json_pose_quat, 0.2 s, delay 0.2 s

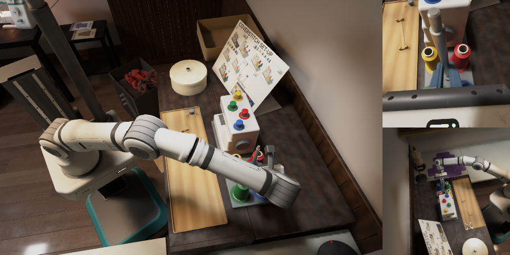R 512 501 1029, -63 32 -71, 45 89 0, 10. Base. Camera 721 135 1762, -52 31 -80, 57 82 -5
{"arm": {"position": [0.512, 0.501, 1.029], "rotation": [0.372, -0.213, -0.899, -0.090], "gripper": 0.010}, "base": [0.000, 0.000, 0.000]}

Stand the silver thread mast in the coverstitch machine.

{"arm": {"position": [0.512, 0.501, 1.028], "rotation": [0.372, -0.214, -0.899, -0.089], "gripper": 0.040}}
